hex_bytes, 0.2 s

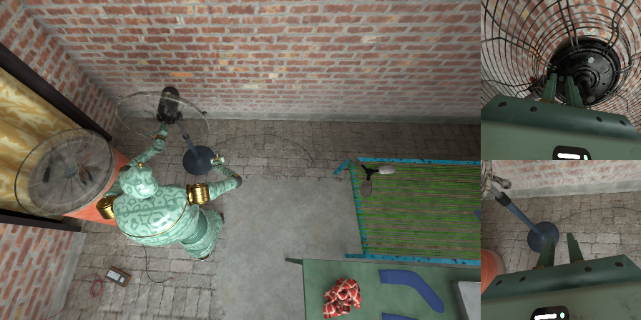R -265 1627 765, -13 67 73, 98 -1 19, 24. L -657 1364 929, 3 -1 100, 76 -65 -3, 18. Base. Camera 2359, -4 91 40, 100 4 0

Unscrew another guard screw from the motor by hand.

800800800800800800C858048038027FC7EED68D69800800800
